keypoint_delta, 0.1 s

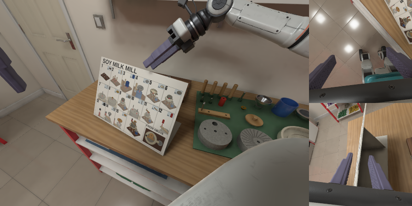R -15 209 436, -75 66 2, 46 50 74, 40. L -299 121 144, 0 100 0, 87 0 50, 128. Base. Head -30 43. Camera 495, 0 68 73, 100 0 0

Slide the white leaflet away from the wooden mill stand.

R493507499502502503498498497 L500500500
